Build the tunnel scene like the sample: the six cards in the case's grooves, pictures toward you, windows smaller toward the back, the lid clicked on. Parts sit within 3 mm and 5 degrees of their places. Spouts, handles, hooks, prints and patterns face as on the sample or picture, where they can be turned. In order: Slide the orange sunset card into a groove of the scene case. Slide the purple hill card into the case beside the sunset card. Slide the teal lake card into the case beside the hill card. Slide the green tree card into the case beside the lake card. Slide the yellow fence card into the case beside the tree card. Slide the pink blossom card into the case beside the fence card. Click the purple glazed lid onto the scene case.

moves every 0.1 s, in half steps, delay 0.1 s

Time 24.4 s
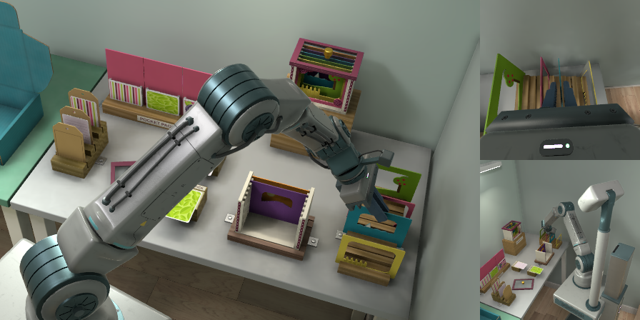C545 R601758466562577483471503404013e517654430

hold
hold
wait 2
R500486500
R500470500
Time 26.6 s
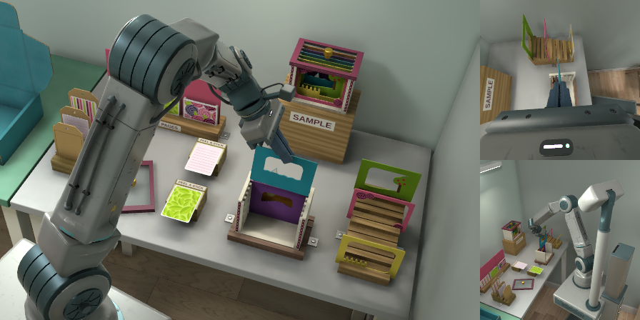C545 R548732479557580482470500404002e487632424

hold
hold
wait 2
R500504500
R500510500
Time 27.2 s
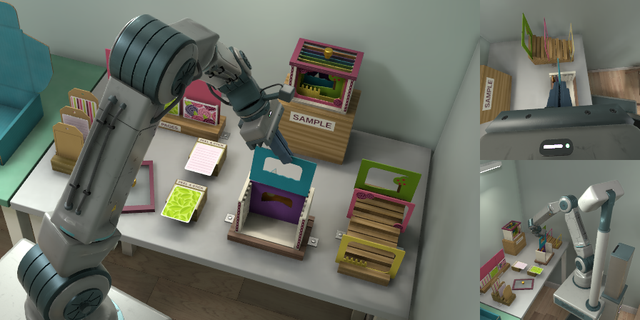C545 R548732479557581482470500405002e487632425

R500512500
R500510500
R502508499500500497500
R502508499499500496500
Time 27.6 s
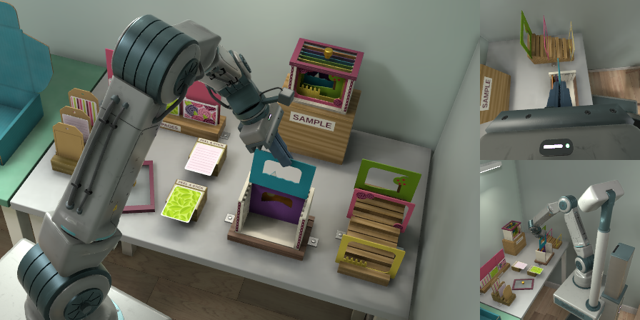C545 R548735479557580482470500405002e488633426

R500510500
R500512500
R500512500
R499510498
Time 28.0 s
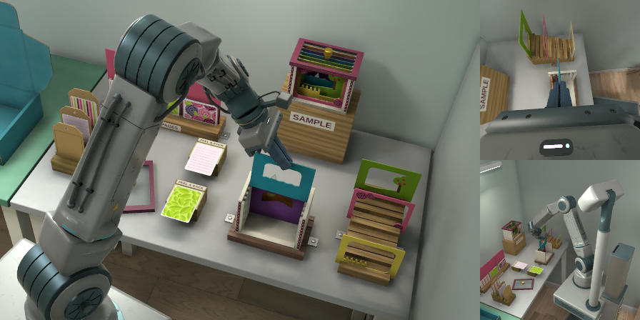C545 R548737479558579482470500405002e488634427

hold
R500502500
hold
hold
R498510501499500498500
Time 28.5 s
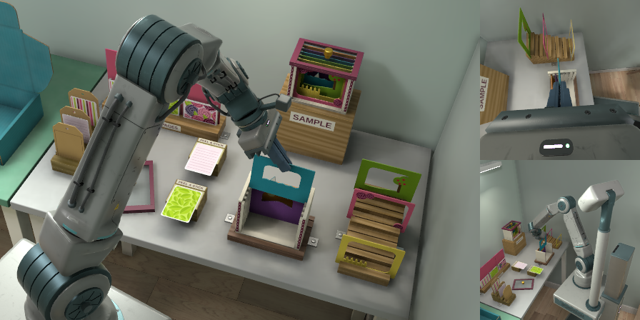C545 R548738479558579482470500405002e489634428

R496520501498500497500
R496536501499500496500
R496550501499500496500e519522525
R497566500e527530532
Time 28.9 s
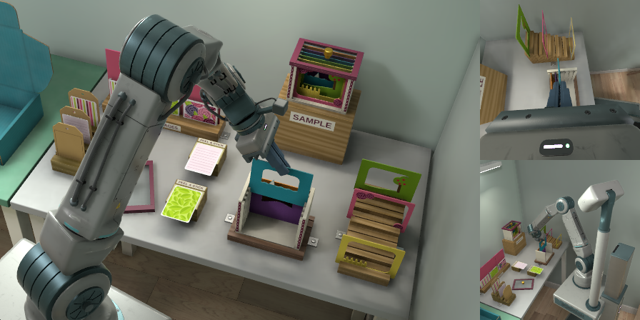C545 R547742480560578481470500405002e490636430

R498570501e528534537
R500560500
R500546500
R500532500
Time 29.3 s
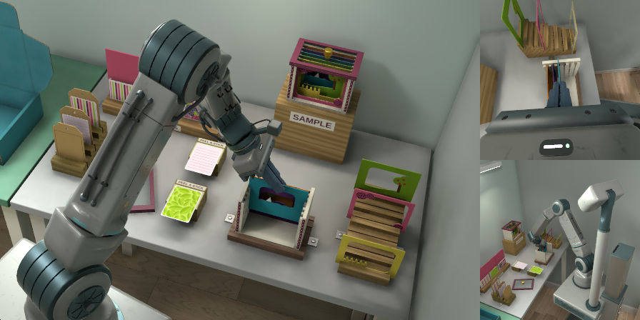C545 R547756480561577481470500405002e495642437

R500522500
R500512500
hold
hold
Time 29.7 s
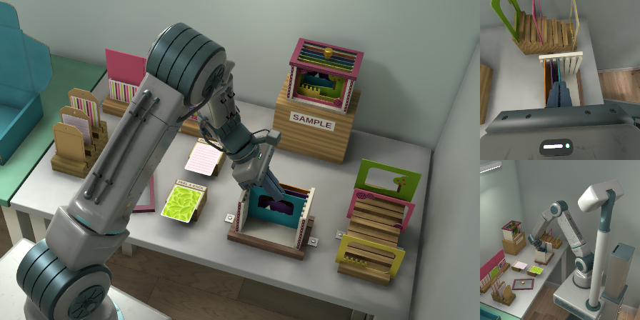C545 R547761480561577481470500405002e497645440

hold
R500498500500500500510
R499500498500500500506
R499500498
hold
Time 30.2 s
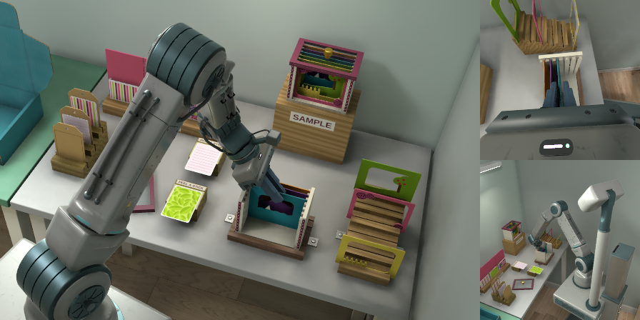C545 R547761479561577481470500405012e497645440

hold
hold
hold
hold
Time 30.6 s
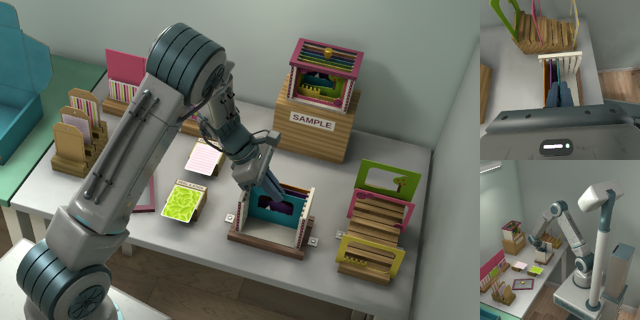C545 R547761479561577481470500405005e497645440

hold
R500498500
R506490498
R515478496
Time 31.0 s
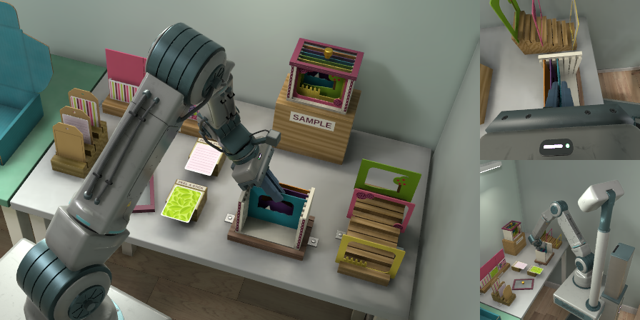C545 R547761479561577481470500405005e497645440

R524468492
R534460492500500500507
R552454493
R573454500500500497500
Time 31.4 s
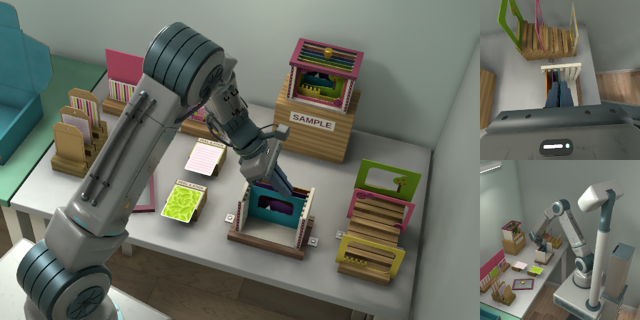C545 R552755478561577481470500405013e497642436

R586460520499500496500
R591466544499500496500
R594470557499500496500
R595470556499500496500
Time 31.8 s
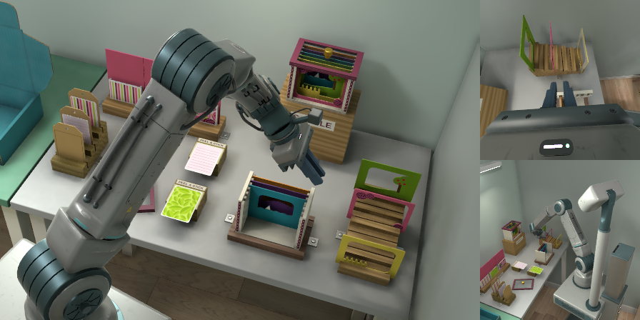C545 R569746482562576481470500404012e501644435

R598474549499500496500
R601480536499500496500
R598488516e548552506
R590496499
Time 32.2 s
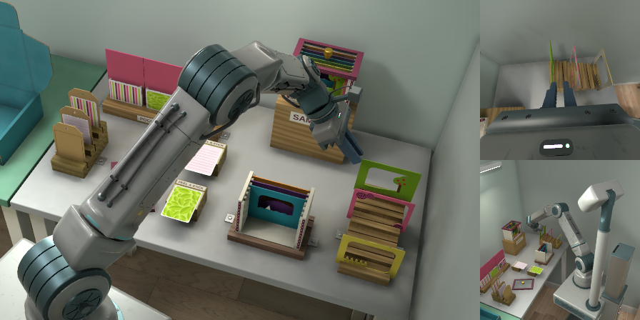C545 R590741492564574480470500405012e510655440

R566500490
R540500492
R516500495
hold
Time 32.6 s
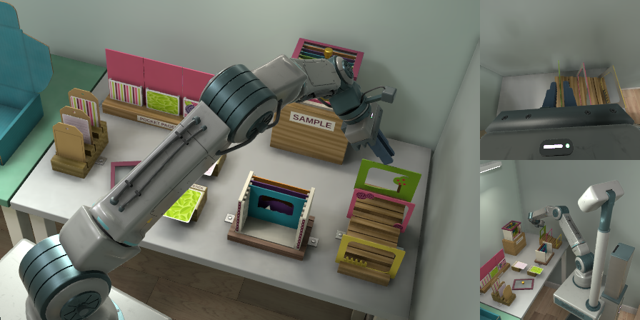C545 R604740492564574480470500405012e517662439

hold
hold
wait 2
R504506499
R509514498
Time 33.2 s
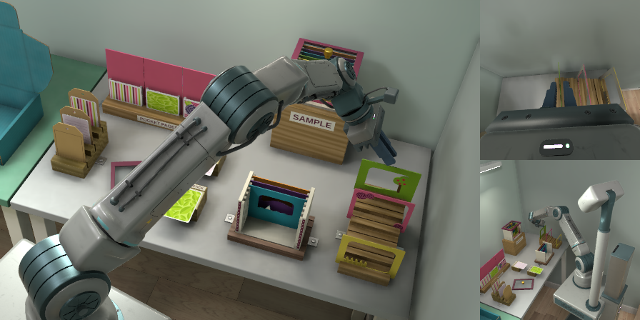C545 R605740491564574480470500404012e517662439

R515526496
R515532496
R509530498
R503522500
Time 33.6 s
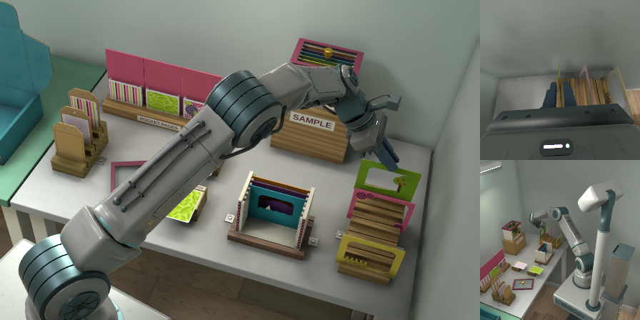C545 R607745491564574480470500405012e519665440

R500512500
hold
R500500500502500499500
R500500500502500499488
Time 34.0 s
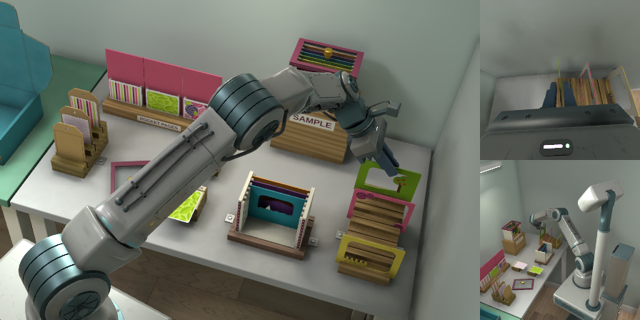C545 R608748491564574480470500404012e520667440

hold
hold
hold
hold
hold
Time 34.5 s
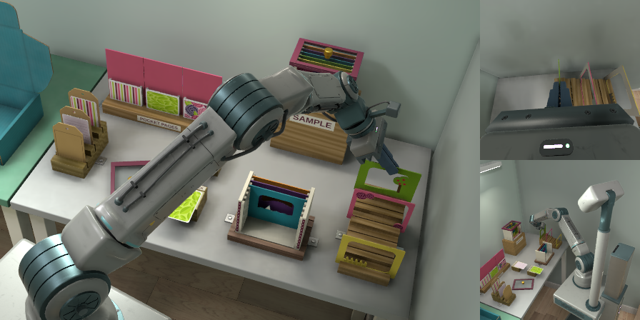C545 R608748491565574481470501404002e520667440

R499486498
R497472500
R493456500
R486442505
